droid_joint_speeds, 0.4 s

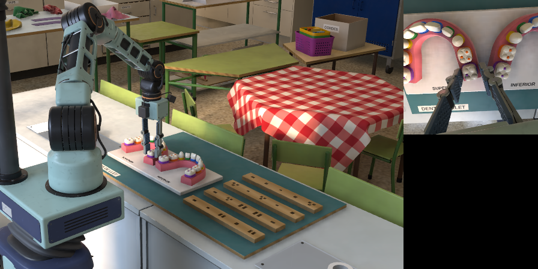R joints -56 54 -35 85 36 52 -2, 506 310 77, 0 -1 -100, 21 -98 1, 37. Torso joints 332. Base. Camera -650 -1184 882, 63 68 -37, 74 -67 2

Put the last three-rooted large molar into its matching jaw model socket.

[-0.04, -0.16, -0.06, -0.01, -0.10, 0.15, 0.06, 0.44, 0.000, 0.000, 0.000, 0.000]
